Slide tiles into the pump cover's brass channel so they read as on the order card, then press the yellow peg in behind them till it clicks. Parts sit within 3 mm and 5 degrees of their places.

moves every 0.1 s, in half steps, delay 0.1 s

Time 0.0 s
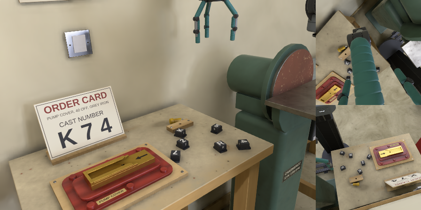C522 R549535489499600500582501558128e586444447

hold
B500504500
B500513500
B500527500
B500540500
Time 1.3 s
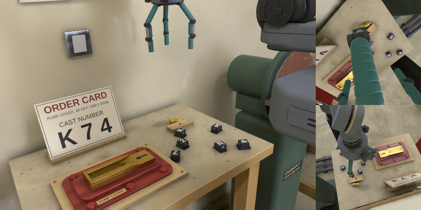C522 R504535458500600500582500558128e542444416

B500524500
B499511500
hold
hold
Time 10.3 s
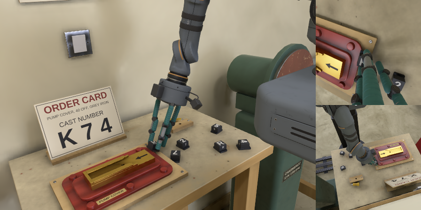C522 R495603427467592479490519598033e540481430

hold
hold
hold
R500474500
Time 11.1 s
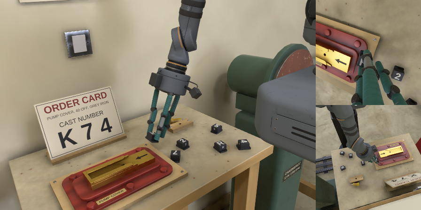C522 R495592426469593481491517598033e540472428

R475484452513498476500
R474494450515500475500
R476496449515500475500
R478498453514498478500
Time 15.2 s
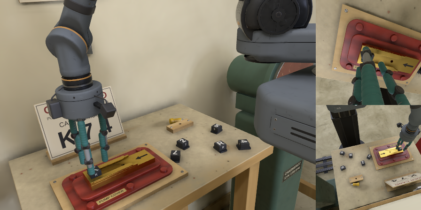C522 R460588386500600500489500599048e493464382

R595514557498486501500
R595520557499486498500
R595518557501486497500
R597518556499486498500
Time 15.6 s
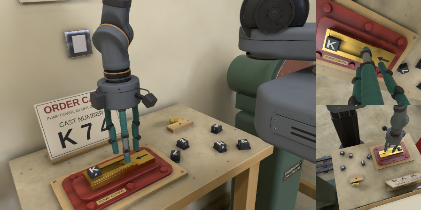C522 R480591399499600500478500598048e500461395

R597518556499486498500
R593520558501486497500
R584522551500488500500
R556530531500492500500
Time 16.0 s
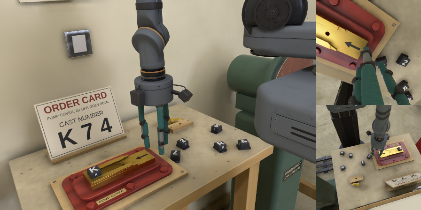C522 R501595412500600500468500595048e508463411

R526534514
R509522505
hold
hold
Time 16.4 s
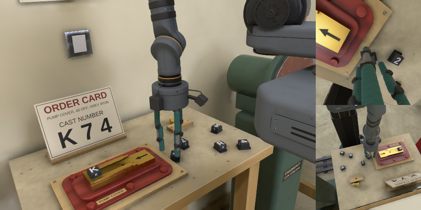C522 R506600415500600500466500594048e508467415

R503512501
R506522504
R504516505
R501506502
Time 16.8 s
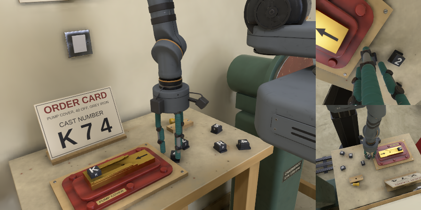C522 R507603415500600500466500594048e507470417

hold
R499500498500500500476
hold
hold
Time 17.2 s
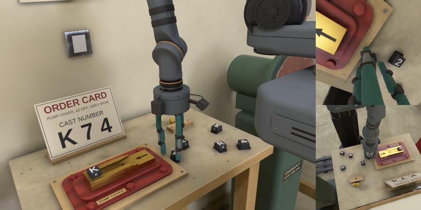C522 R507603416500600500466500594048e506471417

hold
hold
hold
hold
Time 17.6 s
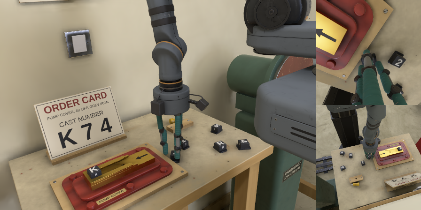C522 R507603416500600500466500594033e506471417

hold
hold
hold
R500476500500502500500
R497454499500510500500
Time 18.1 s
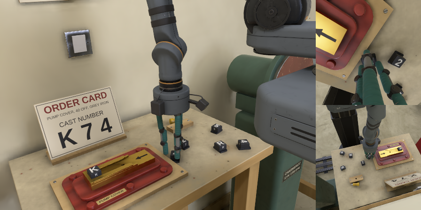C522 R507602416500600500467500594033e507469416

R489444494500536500500
R479448488499564498500
R471462485499580498500
R467478487500586500500
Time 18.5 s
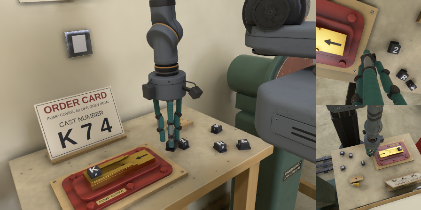C522 R504591414500600500500500600033e511460411

R469488486500586500500
R469490486500584500500
R469492486502584499500
R469492486502584499500
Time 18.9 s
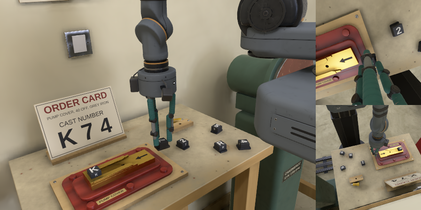C522 R497589410500600499567500574033e508457404

R469492486501586502500
R472494487501586502500
R470494488500586500500
R471492485500586500500
